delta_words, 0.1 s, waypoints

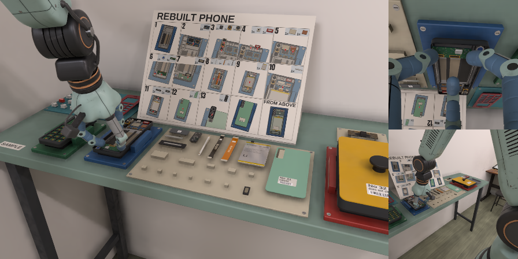R -186 350 608, 11 95 30, -68 -15 71, 38, tips 0 -29 147, 22 14 146, -22 13 146. Camera 397, -1 48 88, 100 2 0

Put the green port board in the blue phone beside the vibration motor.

R down 4 tipaway 0 close 2t500501500i500499500m500500500
